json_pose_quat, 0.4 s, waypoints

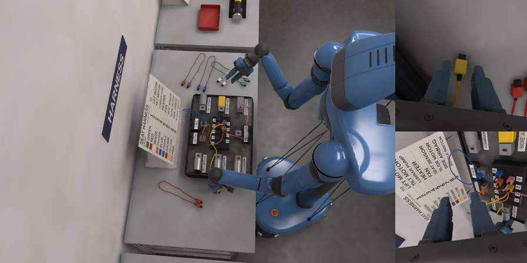R 481 -331 351, 63 38 -68, -76 8 -65, 28. L 488 190 49, -5 4 -100, 60 80 0, 32. Base. Camera 441 694 1986, 10 -39 -91, -99 -14 -4
{"right": {"position": [0.481, -0.331, 0.351], "rotation": [0.382, -0.670, 0.627, -0.109], "gripper": 0.028}, "left": {"position": [0.488, 0.190, 0.049], "rotation": [0.031, -0.314, -0.949, -0.011], "gripper": 0.032}, "base": [0.000, 0.000, 0.000]}

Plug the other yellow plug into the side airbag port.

{"right": {"position": [0.481, -0.332, 0.351]}, "left": {"position": [0.488, 0.189, 0.035], "rotation": [0.030, -0.314, -0.949, -0.012]}}
